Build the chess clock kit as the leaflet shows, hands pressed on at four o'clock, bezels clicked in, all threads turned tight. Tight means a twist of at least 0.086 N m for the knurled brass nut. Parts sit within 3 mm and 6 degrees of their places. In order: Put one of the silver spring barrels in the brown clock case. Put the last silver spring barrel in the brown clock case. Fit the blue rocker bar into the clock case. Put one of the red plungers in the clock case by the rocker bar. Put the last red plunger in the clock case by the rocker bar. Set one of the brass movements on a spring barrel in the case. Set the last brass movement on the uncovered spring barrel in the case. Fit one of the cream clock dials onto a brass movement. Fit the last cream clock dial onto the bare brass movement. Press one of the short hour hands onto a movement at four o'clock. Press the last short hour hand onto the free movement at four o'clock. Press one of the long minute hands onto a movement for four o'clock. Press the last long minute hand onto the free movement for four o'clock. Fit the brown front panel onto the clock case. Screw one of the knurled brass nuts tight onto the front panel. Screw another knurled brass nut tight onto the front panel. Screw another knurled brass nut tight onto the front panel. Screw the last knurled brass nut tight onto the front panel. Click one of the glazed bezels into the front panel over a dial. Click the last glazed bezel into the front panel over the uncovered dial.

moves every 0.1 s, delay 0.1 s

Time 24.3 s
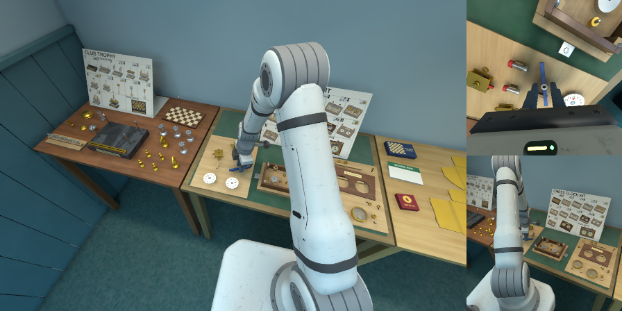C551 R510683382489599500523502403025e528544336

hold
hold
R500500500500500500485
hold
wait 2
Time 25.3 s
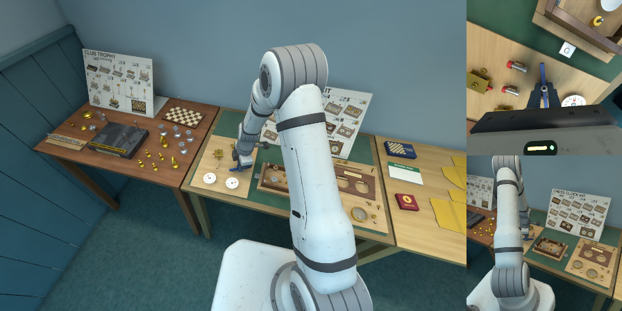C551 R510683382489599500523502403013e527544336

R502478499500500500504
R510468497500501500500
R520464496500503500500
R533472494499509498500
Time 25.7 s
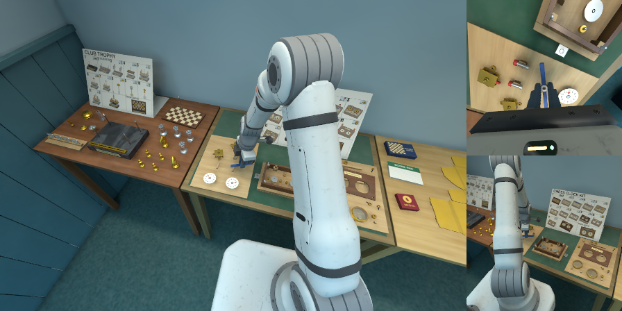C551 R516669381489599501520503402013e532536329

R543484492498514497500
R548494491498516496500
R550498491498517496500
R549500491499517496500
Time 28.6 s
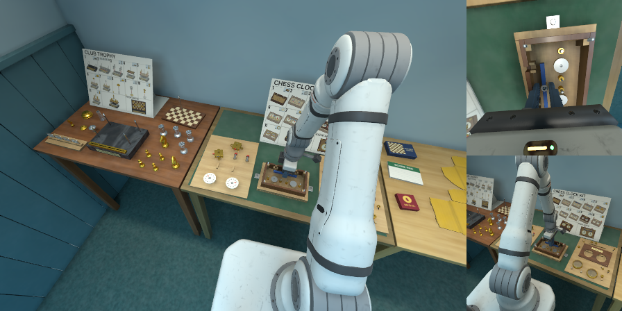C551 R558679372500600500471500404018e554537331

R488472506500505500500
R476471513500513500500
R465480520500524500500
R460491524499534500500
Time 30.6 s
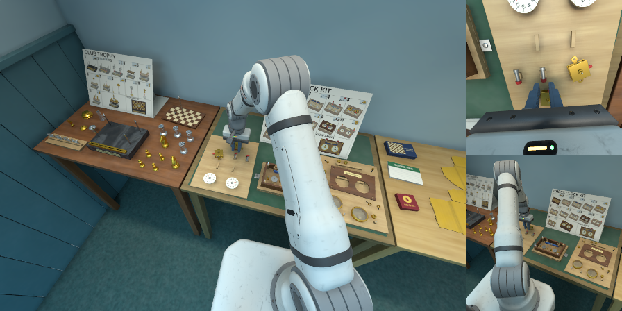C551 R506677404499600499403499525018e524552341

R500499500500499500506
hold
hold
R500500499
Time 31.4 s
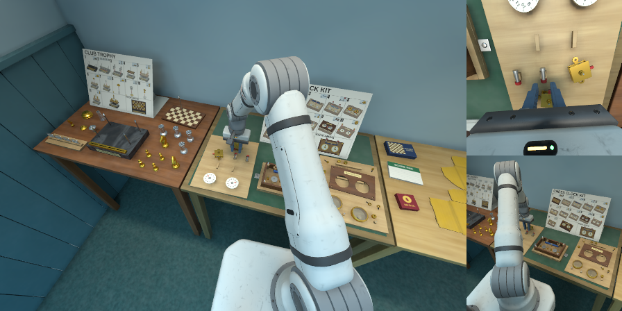C551 R506681403499600499403499524024e524553343

R500511500
R500506499
hold
R500499500501500500500
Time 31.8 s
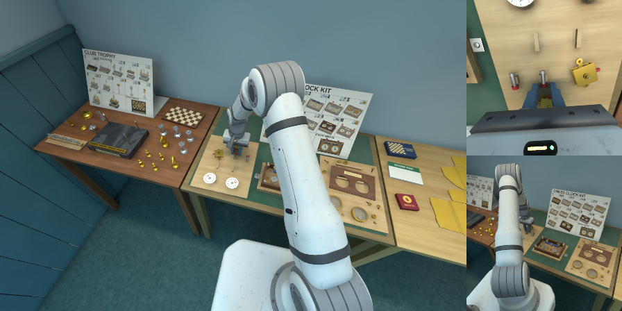C551 R506683403499600499403499524024e523555344

hold
hold
R500500500500500500485
hold
hold
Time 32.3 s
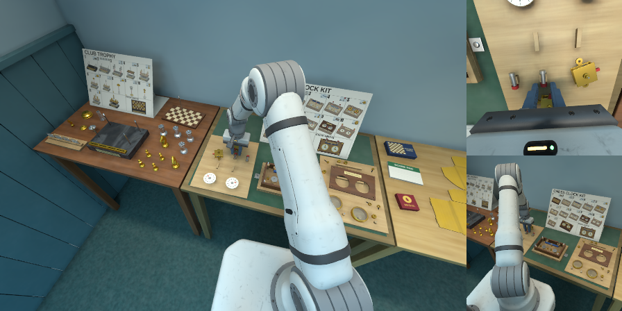C551 R506683404499600500403499524014e523555344

hold
R500497499
R501487499
R504474498500500500496
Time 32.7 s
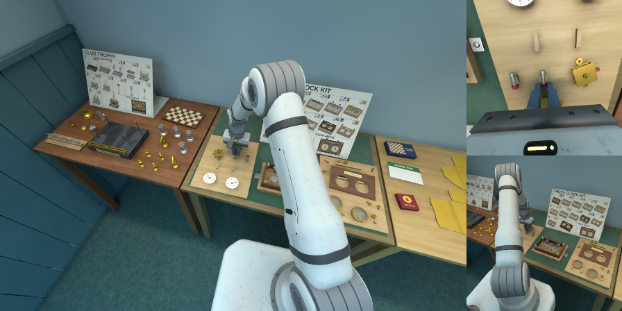C551 R506682403499600500403499524013e523553343

R515465494
R529464489
R542476484499501500500
R549489481499502500500
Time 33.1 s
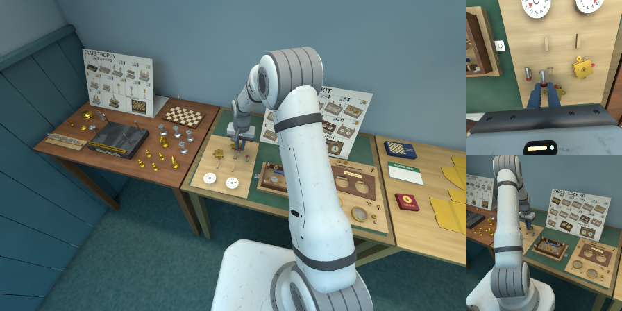C551 R518668399499600500403499525013e531542336

R552497480
R552500479500501500500
R552504479500502500500
R549508481
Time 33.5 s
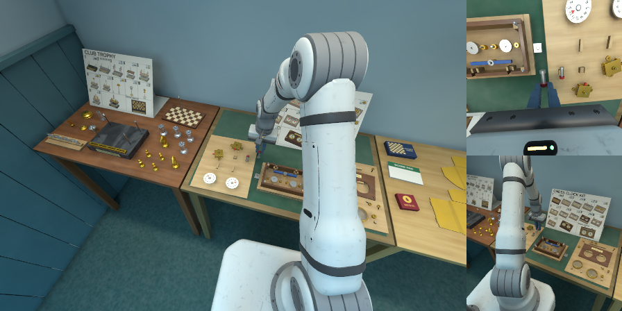C551 R540668390498600500404498527013e543536331

R536515486
R521520492
R509515497
hold
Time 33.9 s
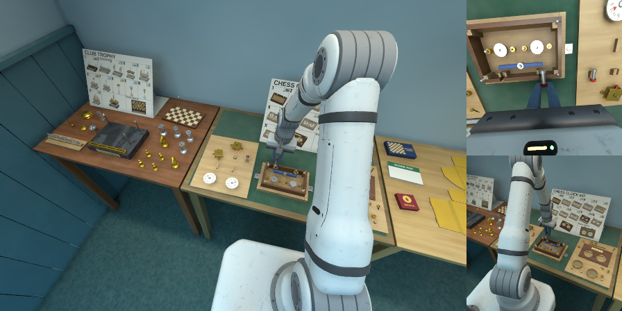C551 R551674386498600500404499528013e549539333

hold
hold
R500503500500501499500
R500507500500502499500
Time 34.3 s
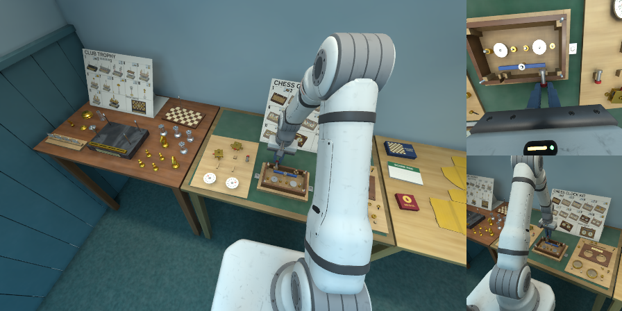C551 R551675386499600500404499528013e549539334

R500509500
R500510501
R500510501
R500509500
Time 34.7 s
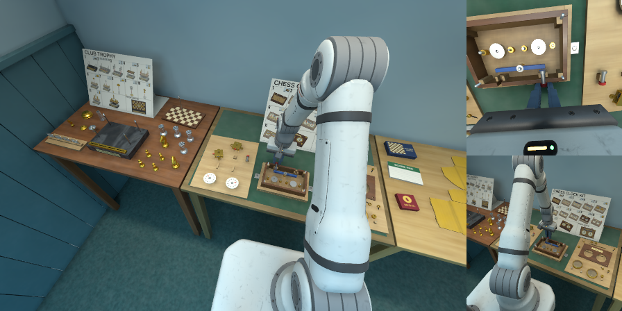C551 R551679386499600500404500529013e549542336

R500505499
hold
R500500500
hold
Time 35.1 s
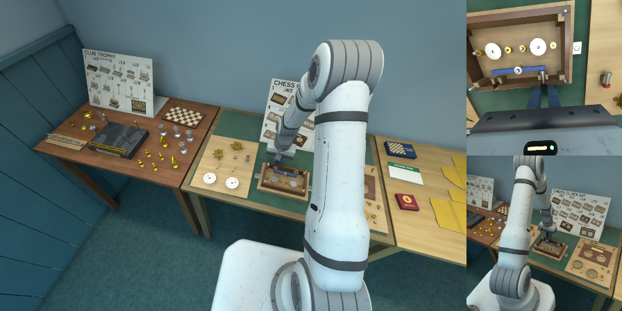C551 R551681386499600500404500529013e549542337

R500500500500500500510
R500500500500500500507
hold
hold
R500497500
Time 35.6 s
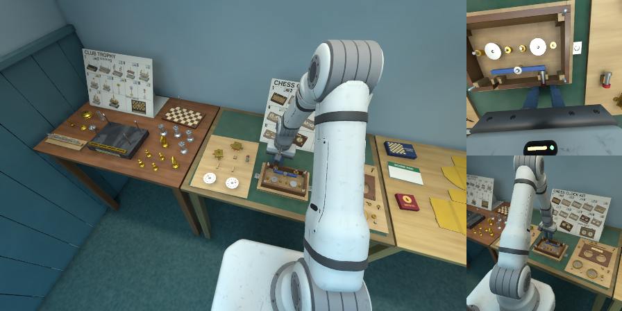C551 R551681386499600500404500529020e549543337

R499487500
R496477502
R483471507
R469472514500499500500
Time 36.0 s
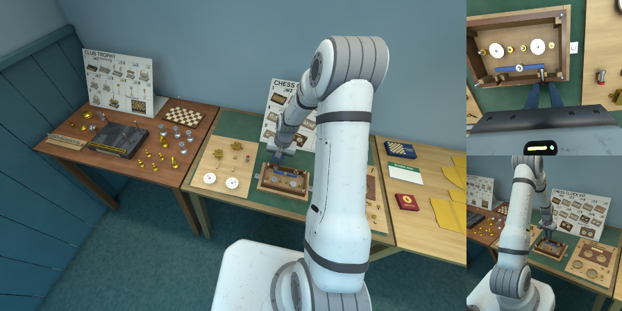C551 R548672387499600500404499529020e547538333

R458482519500498500500
R453494521500498500500
R453506521500497500500
R457514520
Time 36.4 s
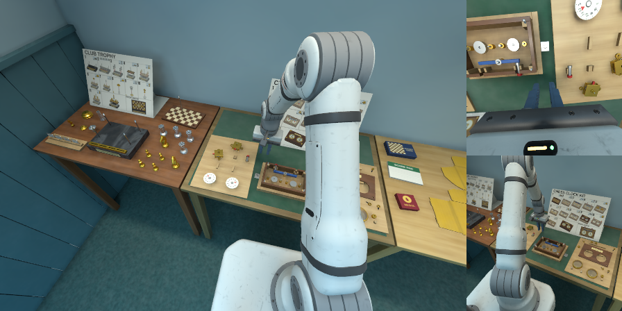C551 R531668395500600500404500527020e536540335

R470521513
R484524507500499501500
R495516502
R499505501
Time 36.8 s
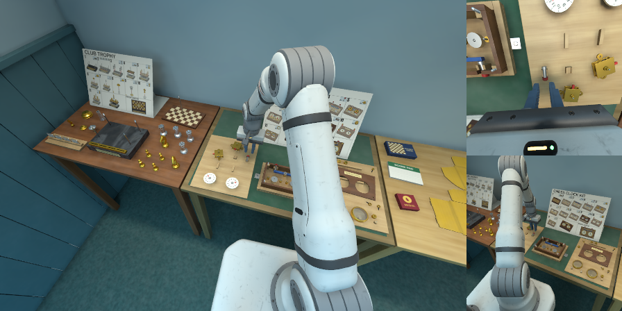C551 R520677400500600499403500525020e531548340

hold
hold
R500507499500500500504
R500513499
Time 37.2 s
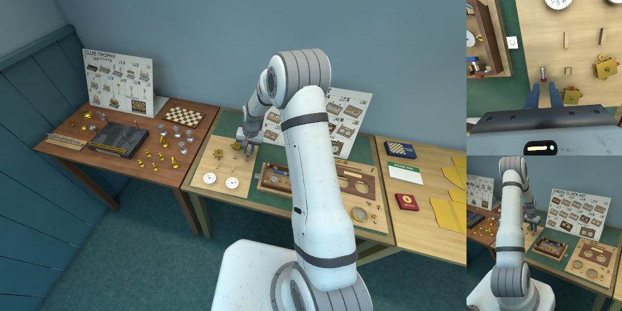C551 R520678400499600500403499525020e531548341

R500514499
R500511500
R500506500
hold
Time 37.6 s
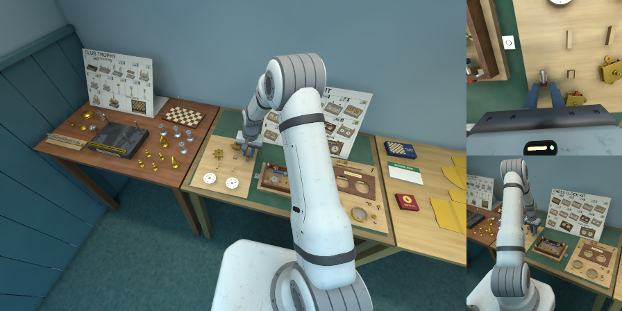C551 R520683400499600500403499525024e531551343

hold
hold
R500500499500500500485
hold
hold
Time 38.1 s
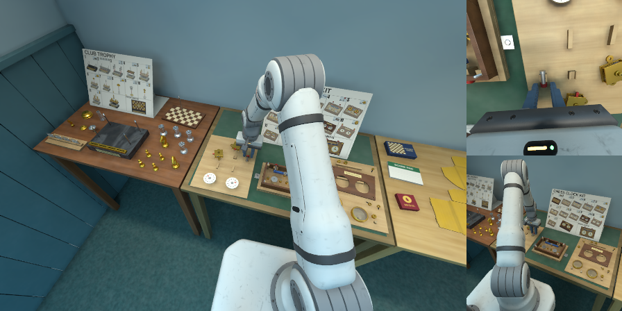C551 R520683400499600500403499525014e531551343

hold
hold
hold
R501493500
R501482500
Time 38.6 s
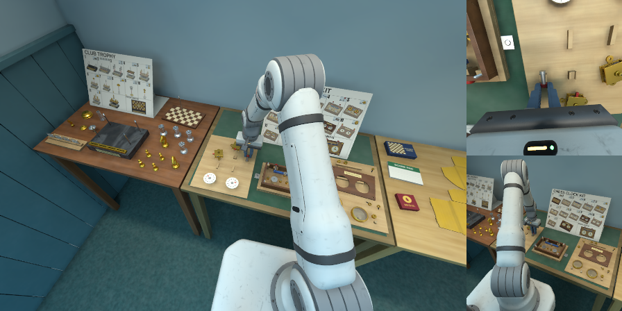C551 R520683400499600500403499525013e531551342

R507471497
R518463493
R532468488500501500500
R543481483
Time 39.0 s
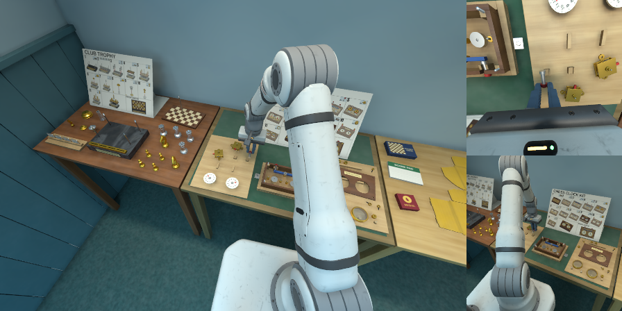C551 R528669397499600500403499525013e536541335

R548493481
R549498481499501500500
R550499481499502499500
R550500481
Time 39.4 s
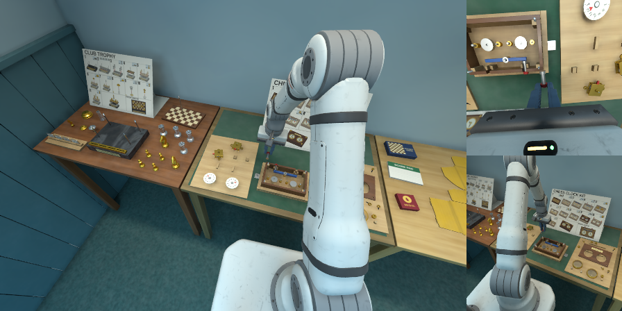C551 R549667388499600499404499527013e548536331

R549502481500501500500
R549506481500501500500
R541512484
R526519490
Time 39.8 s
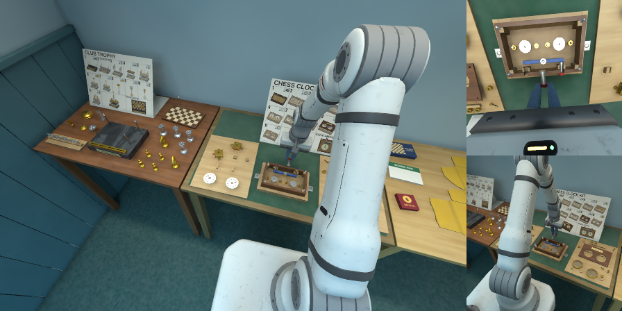C551 R567669381499600499404499528013e559535328

R512518495
R504509499
R501501499500501500500
hold
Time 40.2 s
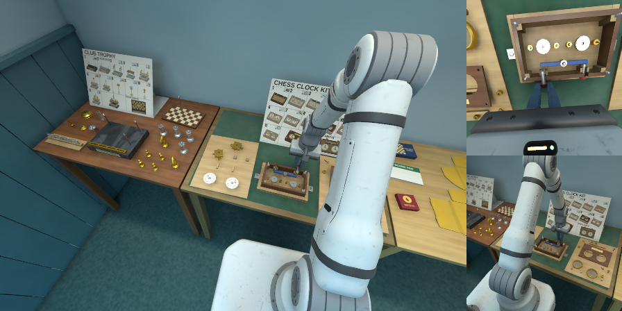C551 R572674379499600499404499529013e561537331

hold
R499502500500501500500
R499505500
R499507500500501500500
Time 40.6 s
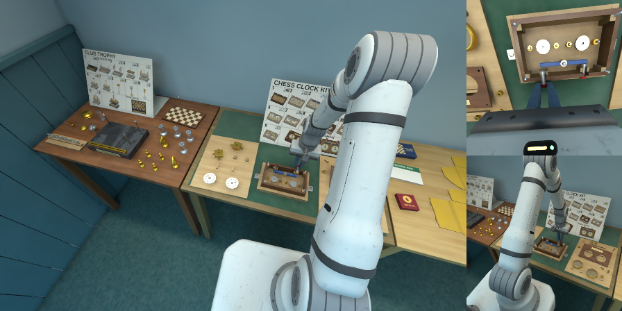C551 R572675379499600499405499530013e561538331

R500507500
R500507500
R500507500
R500508500
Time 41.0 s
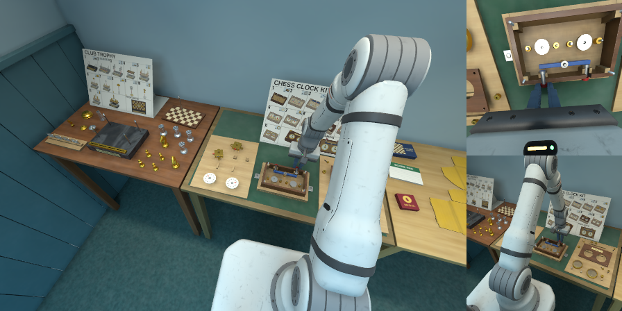C551 R572679379499600499405499530013e562540333

R500507500
R500504500
hold
hold
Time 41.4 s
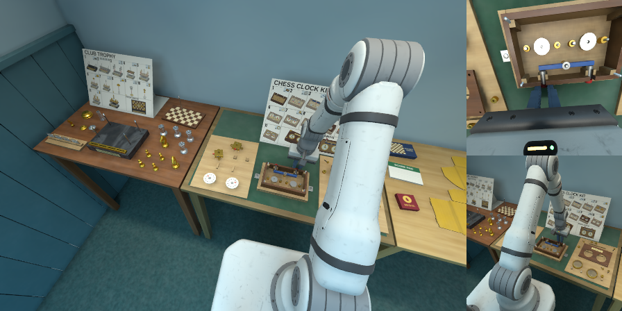C551 R572681379499600499405499530013e562541334

R500500499500500500510
R500500499500500500507
hold
hold
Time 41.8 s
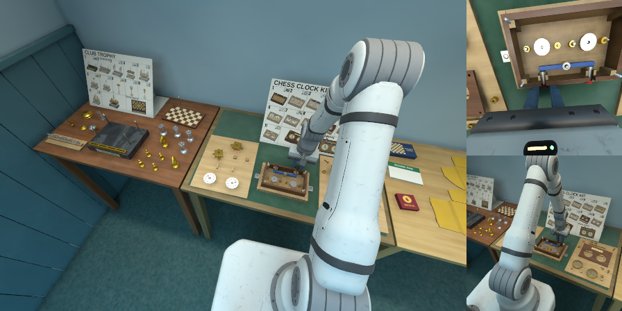C551 R572681379499600499405499530020e562541334

R500498500
R499488500
R496477501500499500500
R483471505501493500500
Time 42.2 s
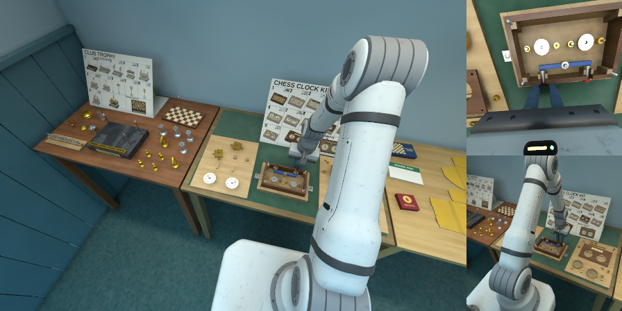C551 R570674380499600499404499529020e561538331

R469472508500486500500
R457481511500477500500
R452492513500469500500
R449498514500466500500
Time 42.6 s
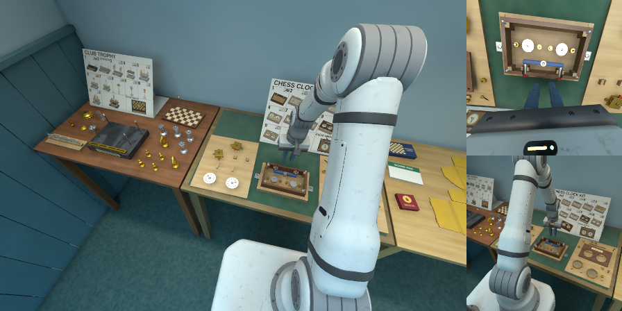C551 R552668385500600499400500491020e551534329

R448499515500465500500
R448500514500465500500
R449500514501465501500
R449500514501465501500
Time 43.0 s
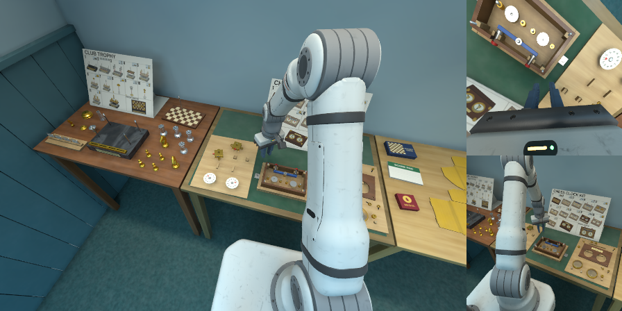C551 R530667391500600500419500442020e538537331

R449500513500465501500
R449500514500466500500
R449500514500466500500
R449500514500465501500
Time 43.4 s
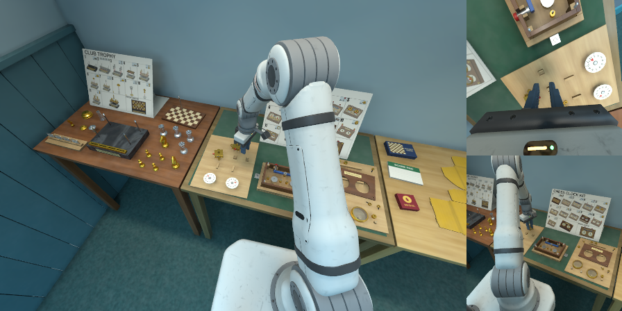C551 R510668397500600499453500412020e527542334

R449501514501465501500
R452507513501466501500
R457515511500469500500
R471522508500481500500
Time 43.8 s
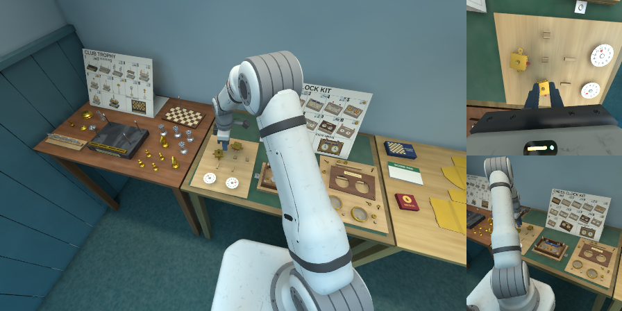C551 R488672403500600499505499400020e516550338

R485523504501493500500
R495515501501499501500
hold
hold
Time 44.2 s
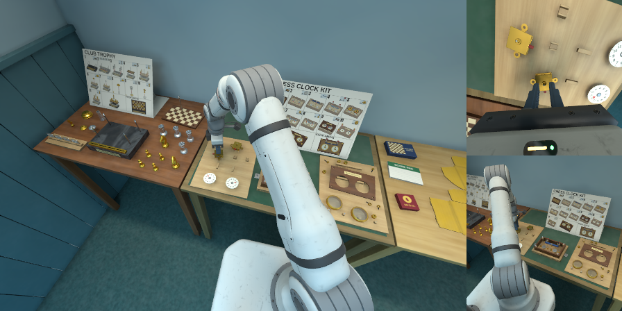C551 R486677403499600500508500400020e512555340

R500499500500500500500
hold
R500500500500500500528
hold
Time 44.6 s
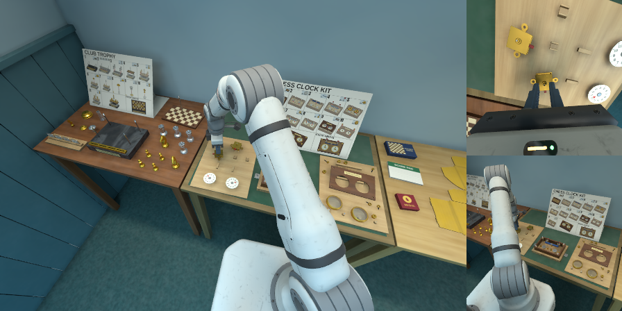C551 R486677404500600500508500400020e512555340

hold
hold
hold
hold
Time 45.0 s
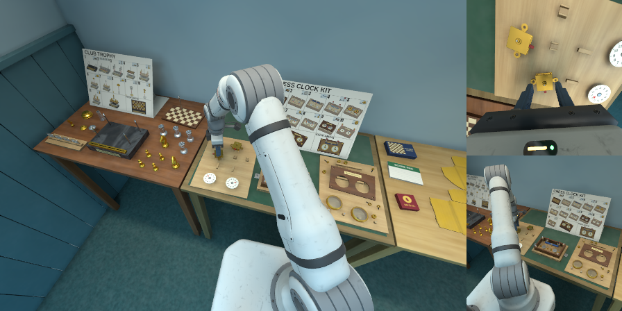C551 R486677404500600500508500400048e513555340

R500500500
R500506500
R500512500
R500512500
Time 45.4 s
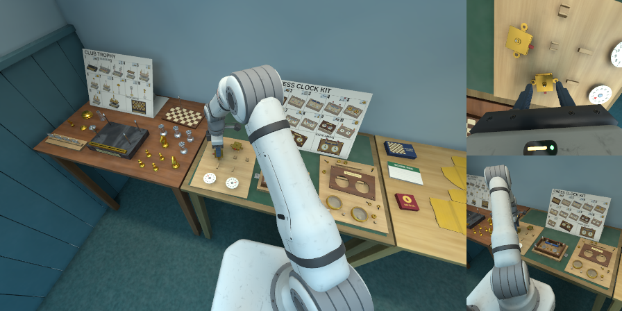C551 R486681404500600500508500400048e512557341

R500509500
R500505500
hold
hold
